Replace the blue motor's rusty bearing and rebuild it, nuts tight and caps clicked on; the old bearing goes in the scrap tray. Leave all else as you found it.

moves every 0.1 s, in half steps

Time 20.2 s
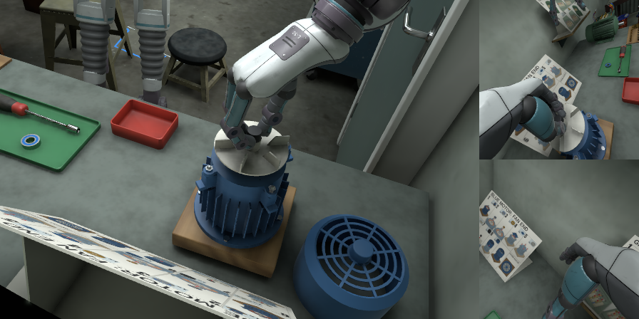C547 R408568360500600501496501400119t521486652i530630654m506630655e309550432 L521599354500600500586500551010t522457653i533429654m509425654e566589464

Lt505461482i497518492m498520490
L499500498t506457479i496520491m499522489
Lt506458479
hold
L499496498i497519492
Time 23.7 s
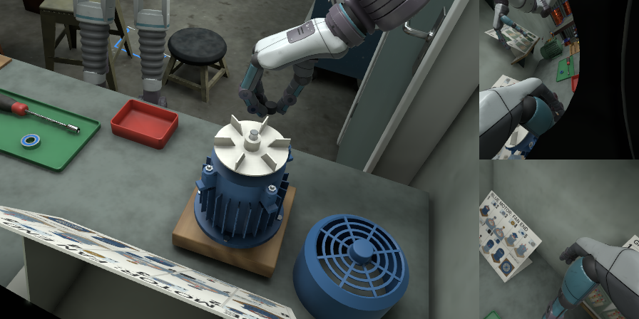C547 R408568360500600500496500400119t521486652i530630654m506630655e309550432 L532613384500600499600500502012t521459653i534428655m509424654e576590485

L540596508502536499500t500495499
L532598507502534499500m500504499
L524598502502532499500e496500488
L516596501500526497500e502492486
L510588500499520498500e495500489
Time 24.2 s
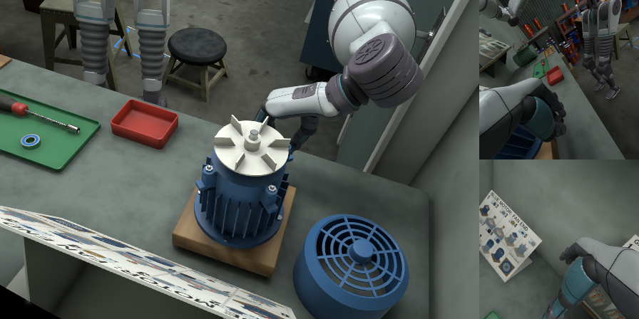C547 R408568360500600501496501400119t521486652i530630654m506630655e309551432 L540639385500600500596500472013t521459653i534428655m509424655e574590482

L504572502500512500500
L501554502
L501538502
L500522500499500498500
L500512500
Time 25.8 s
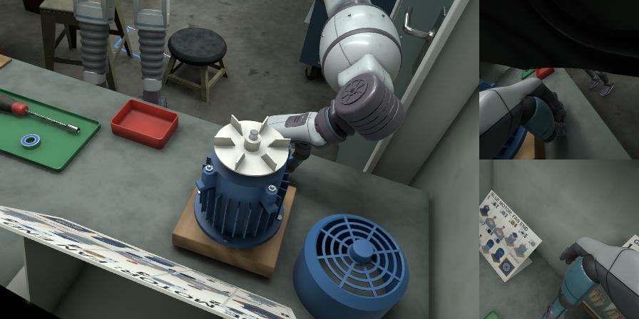C547 R408568360500600501496501400119t521486652i530630654m506630655e309550432 L541653385500600500594500467015t521459653i534426655m509422655e572593481

Lt500509500i500490500m500493500
Lt500511500i499489499m500492499
Lt500510500i499490499m500493499
Lt500508501i499496500
Li500501501m500502501
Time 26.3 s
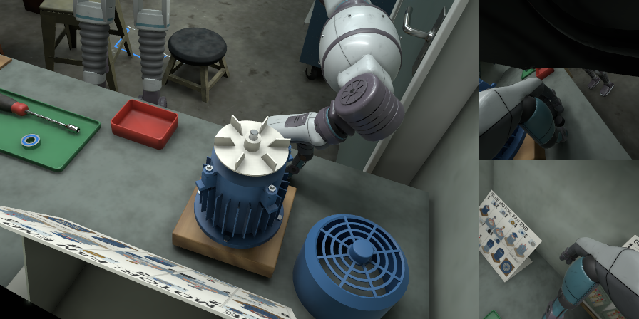C547 R408568360500600501496501400119t521486652i530630654m506630655e309550432 L541653385500600500594500467035t521469653i533414654m509413654e572593481

Lt500504501i500503501m500504501
hold
Lt500501501m500501500
Lt500499500i500502500m500501500
Lt500495499i500503499m500503499
Lt500495499
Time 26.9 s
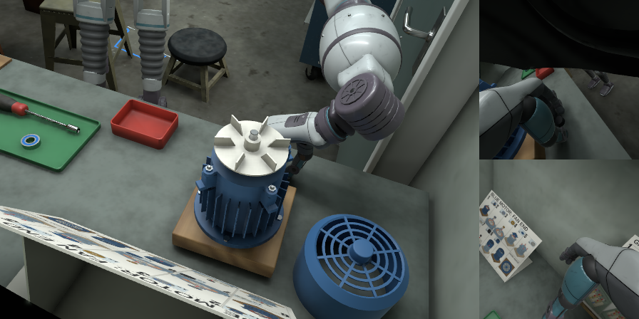C547 R408568360500600501496501400119t521486652i530630654m506630655e309550432 L541653385500600500594500467031t521469653i533418655m509418655e572593481

Lt500497500i500499500m500499500
hold
hold
hold
L498490501t500498500
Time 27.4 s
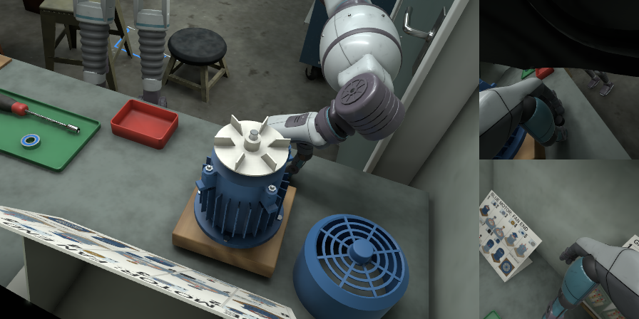C547 R408568360500600501496501400119t521486652i530630654m506630655e309550432 L541653385500600500594500467030t521467653i533417655m509417654e572593481

L500478500
L502468499t500499500
L500470500t500501500
L500482500
L500494500
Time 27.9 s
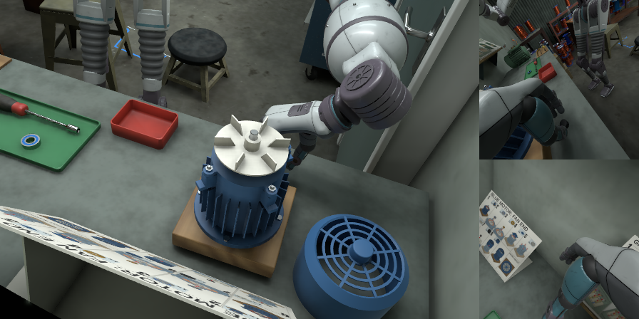C547 R408568360500600501496501400119t521486652i530630654m506630655e309550432 L541646386500600500594500467029t521467653i533417655m509417654e573591482

hold
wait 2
Lt500505501i500493502m500505497
Lt500515502i497480503m498520483
Lt500530502i493467501m498526463
Lt500539498i492468498m500522450
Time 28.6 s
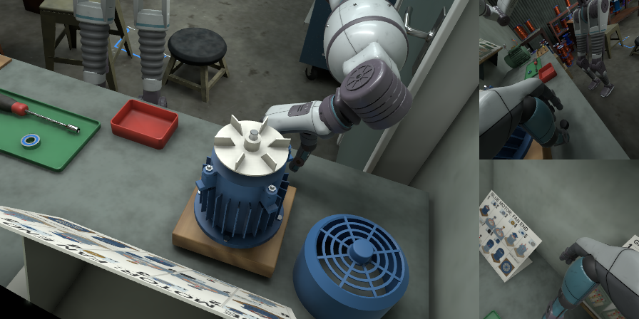C547 R408568360500600501496501400119t521486652i530630654m506630655e309550432 L541646385500600500594500467044t521481655i530397658m507437636e573591481

Lt500531497i493474496m501509459
Li494486497m501503480
Lt500508498i496493497m501501493
Lm500500496
L500498500t500496501i499501500
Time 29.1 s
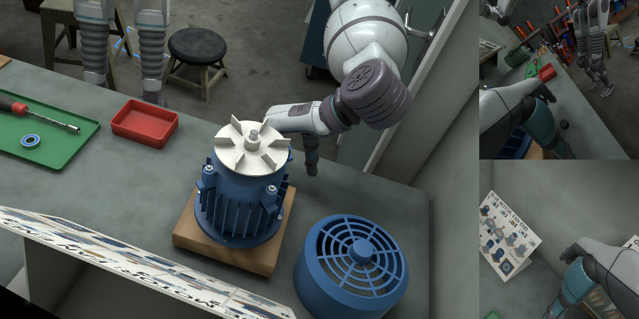C547 R408568360500600501496501400119t521486652i530630654m506630655e309550432 L541646385500600500594500467082t521513652i521375654m509447595e573591481

L500480500500496500500t500491501i500501500m500499498
L497458500500490500500t500488501i500503500
L489434498500482500500t500489500i500506500
L479418498500474500500t500490500i500506499
L471410494500466500500t500490500i500504498
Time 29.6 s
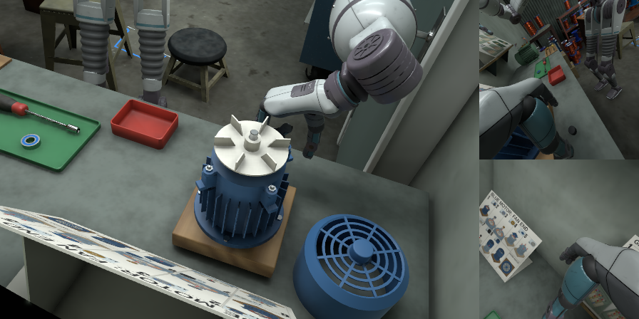C547 R408568360500600501496501400119t521486652i530630654m506630655e309550432 L538633385500600500598500480062t521498653i521386657m508446593e576588484

L463410492500462500500t500489500
L453412487501458502500t500488500i500503499
L450414482500456503500t500489500i500506500
L448418476498454501500t500490500i500510500
L451420469498454501500t500491500i500511500
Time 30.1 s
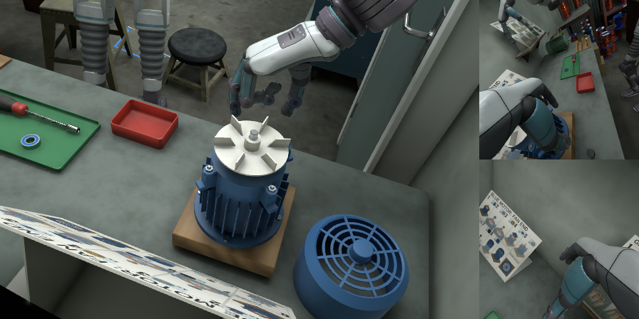C547 R408568360500600501496501400119t521486652i530630654m506630655e309550432 L526609381501600500598499520041t521482653i522394655m508446593e579586485

L456422456498454501500t500492500i500511500
L465428444498456501500t500492500i500511500
L479438429498458501500t500494500i501511500
L493450419498462501500t500498500i500505500
L505470422498470501500t500498500i500505500
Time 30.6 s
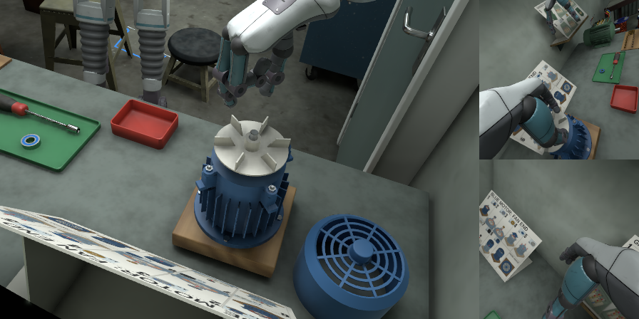C547 R408568360500600501496501400119t521486652i530630654m506630655e309550432 L518591365500600501582500557023t521472653i522410655m509446593e575583472

L513490432498478501500m500500499
L511512453499486498500t501496499i501505499m500500496
L509524471499490498500t500499500i500502500m500500501
Lm500500501
L502508496m500500502
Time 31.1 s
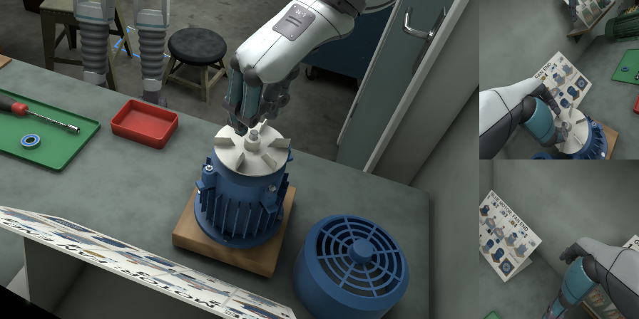C547 R408568360500600501496501400119t521486652i530630654m506630655e309550432 L520592354500600501574500567019t521470653i522413655m509446592e571583466

L500500500
hold
hold
hold
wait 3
L502510499500510500500
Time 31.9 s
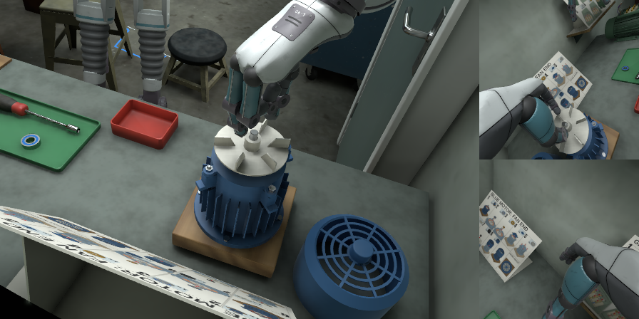C547 R408568360500600501496501400119t521486652i530630654m506630655e309550432 L520592354500600500574500567020t521470653i522413655m509446592e571583467

L502520499500518500500
L500530497500520500500
L500534497500516500500
L500530500
L501524502
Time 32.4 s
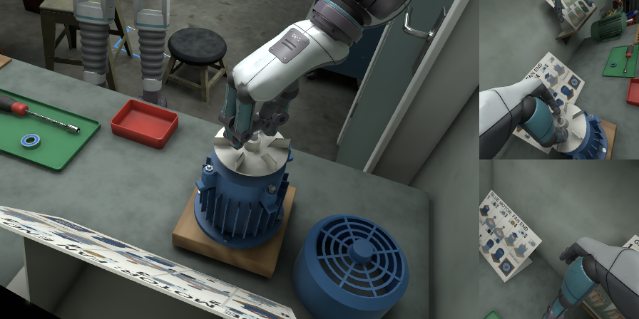C547 R408568360500600501496501400119t521486652i530630654m506630655e309550432 L521600353500600500583500556020t521470653i522413655m509446592e570585466

L500514500
hold
hold
hold
Lt500496500i501504500
Lt500494500i501506500
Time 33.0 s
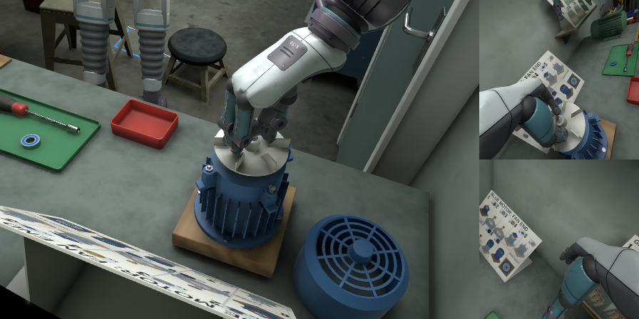C547 R408568360500600501496501400119t521486652i530630654m506630655e309550432 L521601353500600500583500556019t521469653i522414655m509446592e569586466

hold
Lt500495500i500505500
Lt500496500i500505500
Lt500496500i501505500
Lt500499500i500501500
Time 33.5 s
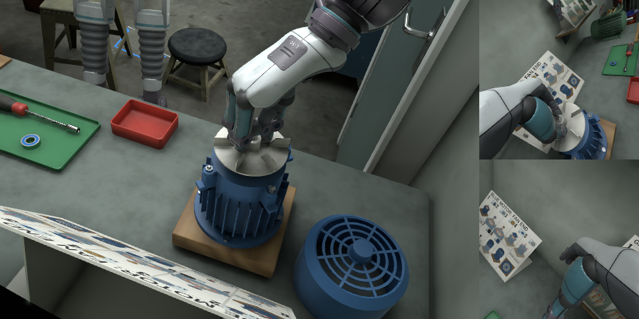C547 R408568360500600501496501400119t521486652i530630654m506630655e309550432 L521601353500600500583500556009t522463654i524422655m509446593e569586466

Lt500493498i501507498m500500499
Lt501487496i502513496m500500496
Lt502482494i503518494
Lm500500496
Lt502483495m500500496
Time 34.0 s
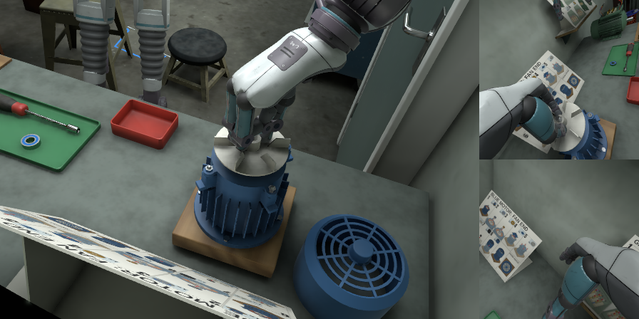C547 R408568360500600501496501400119t521486652i530630654m506630655e309550432 L521602353500600500583500556007t522461653i524423655m509446588e569586466

Lm500500496
Lm500500496
hold
Lm500500496
hold
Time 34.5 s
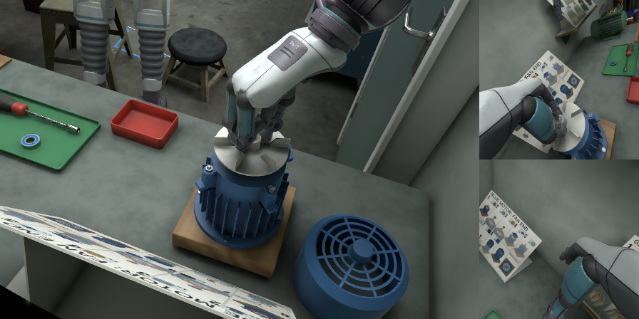C547 R408568360500600501496501400119t521486652i530630654m506630655e309550432 L521602353500600500583500556007t521461653i524423655m509445582e569586466

Lm500500496
hold
L500494500m500499498
L500482500
L500464500
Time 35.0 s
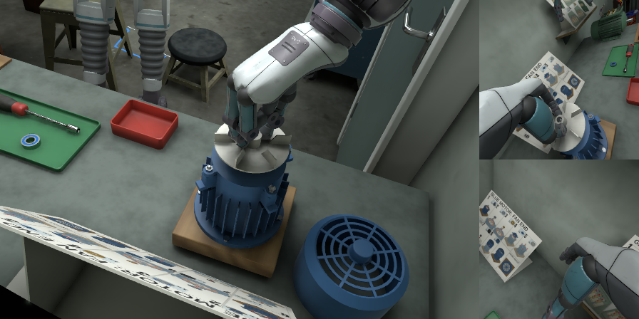C547 R408568360500600501496501400119t521486652i530630654m506630655e309550432 L521599353500600500583500556007t521461653i524423655m509445579e569585466

L500446500
L497440510500502500500
L490446527500504500500
L483464552500508500500
L476486579500512500500e522508544
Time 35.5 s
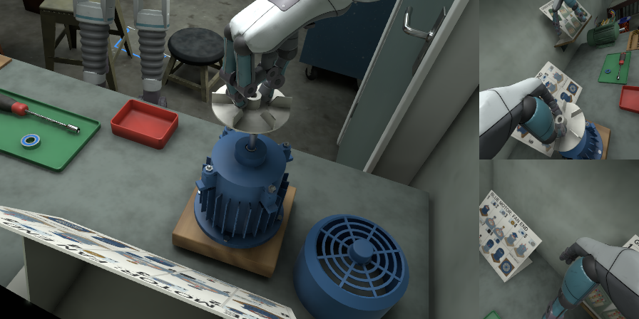C547 R408568360500600501496501400119t521486652i530630654m506630655e309550432 L518586361501600499585500552007t522461653i524423655m509445579e573581466

L472512594501516502500
L470534598501518502500
L472550591501518502500
L474564583503520500500
L477576574503522500500
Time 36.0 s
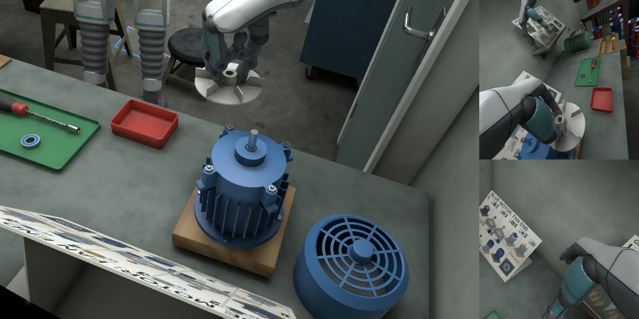C547 R408568360500600501496501400119t521486652i530630654m506630655e309550432 L510598386501600499593500537007t522461653i524423655m509445579e579585484

L478586565501522502500
L481594556501520502500e494532553
L484598546503520500500
L488602538503520500500
L491602529501518502500
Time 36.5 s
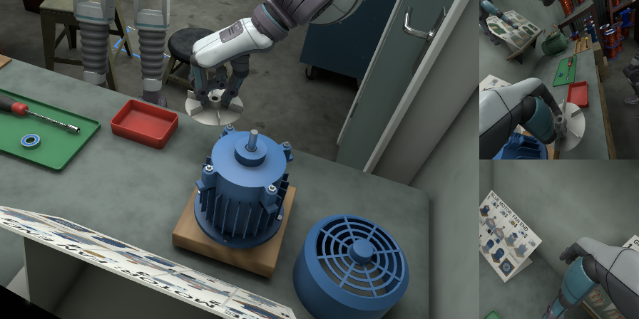C547 R408568360500600501496501400119t521486652i530630654m506630655e309550432 L506625399500600500598500519007t522461653i524423655m509445579e578593498

L492604520500514500500
L497602512500512500500
L499590508500510500500
L498570504
L500550500
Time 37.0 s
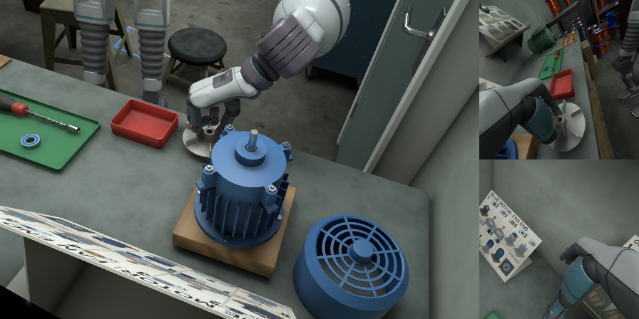C547 R408568360500600501496501400119t521486652i530630654m506630655e309550432 L505648401500600500599500510007t522461653i524423655m509445579e573599503

L500532500e486514505
L500518500
L500506500
L501502502t503483495
hold
